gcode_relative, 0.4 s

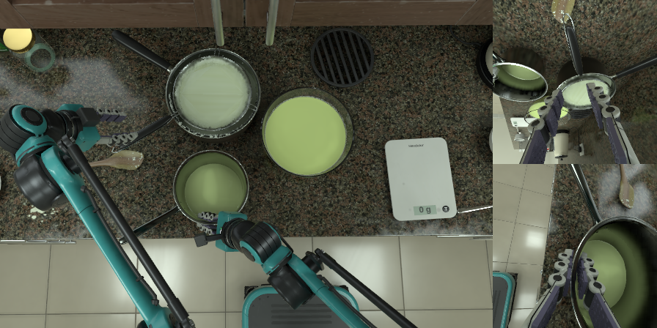R 499 323 993, 23 51 -83, 97 -11 20, 8. L 693 487 1170, 25 -43 -87, 86 51 0, 40. Camera 424 223 2126, 19 -1 -98, -1 -100 0

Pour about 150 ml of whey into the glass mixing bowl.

T1 G91 G1 X-0.1 Y0.1 Z0.0 A0.0 B0.0 C0.0 S0.0
T2 G91 G1 X-0.1 Y0.1 Z0.0
